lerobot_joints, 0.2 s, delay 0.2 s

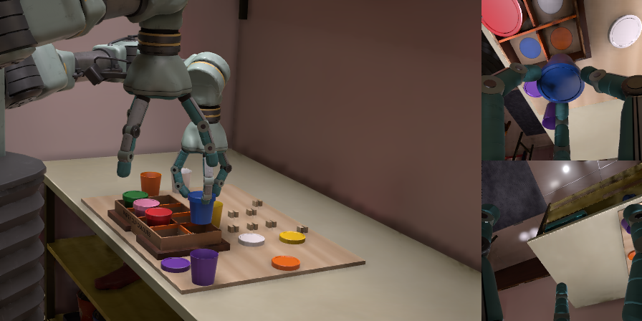R joints 112 4 -87 84 -109 119 132, 448 57 312, 0 0 -100, 0 100 0, 142, tips 0 -82 147, 71 41 147, -71 41 147. L joints 119 91 -118 123 -126 111 64, 322 463 131, 1 0 -100, 38 92 1, 49, tips 0 33 145, 30 -17 146, -27 -15 145. Torso joints 361. Base. Camera 1019 -914 598, -40 88 -25, 90 42 6
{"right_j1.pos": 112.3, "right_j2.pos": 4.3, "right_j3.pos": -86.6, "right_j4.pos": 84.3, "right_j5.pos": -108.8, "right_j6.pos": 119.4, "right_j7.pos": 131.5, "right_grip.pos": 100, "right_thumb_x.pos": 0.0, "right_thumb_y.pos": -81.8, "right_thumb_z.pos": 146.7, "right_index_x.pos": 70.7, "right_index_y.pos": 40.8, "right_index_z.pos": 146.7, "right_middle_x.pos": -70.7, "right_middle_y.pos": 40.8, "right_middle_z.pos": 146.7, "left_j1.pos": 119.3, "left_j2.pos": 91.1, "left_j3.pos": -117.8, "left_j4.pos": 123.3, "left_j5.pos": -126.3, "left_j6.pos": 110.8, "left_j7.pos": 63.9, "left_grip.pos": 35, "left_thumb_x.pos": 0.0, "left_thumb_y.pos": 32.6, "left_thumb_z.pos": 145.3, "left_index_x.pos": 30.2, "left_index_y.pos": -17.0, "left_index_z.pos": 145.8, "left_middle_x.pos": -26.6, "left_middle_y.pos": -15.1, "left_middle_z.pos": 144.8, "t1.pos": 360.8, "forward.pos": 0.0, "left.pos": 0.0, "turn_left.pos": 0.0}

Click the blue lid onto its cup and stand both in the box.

{"right_j1.pos": 112.4, "right_j2.pos": 4.2, "right_j3.pos": -86.7, "right_j4.pos": 83.9, "right_j5.pos": -108.7, "right_j6.pos": 119.4, "right_j7.pos": 131.3, "right_grip.pos": 100, "right_thumb_x.pos": 0.0, "right_thumb_y.pos": -81.8, "right_thumb_z.pos": 146.7, "right_index_x.pos": 70.7, "right_index_y.pos": 40.8, "right_index_z.pos": 146.8, "right_middle_x.pos": -70.7, "right_middle_y.pos": 40.8, "right_middle_z.pos": 146.8, "left_j1.pos": 118.6, "left_j2.pos": 97.3, "left_j3.pos": -120.8, "left_j4.pos": 135.2, "left_j5.pos": -130.1, "left_j6.pos": 110.1, "left_j7.pos": 70.6, "left_grip.pos": 24, "left_thumb_x.pos": 0.0, "left_thumb_y.pos": 6.6, "left_thumb_z.pos": 134.0, "left_index_x.pos": -4.5, "left_index_y.pos": 2.9, "left_index_z.pos": 127.5, "left_middle_x.pos": 4.1, "left_middle_y.pos": 2.1, "left_middle_z.pos": 127.2, "t1.pos": 359.8, "forward.pos": 0.0, "left.pos": 0.0, "turn_left.pos": 0.0}
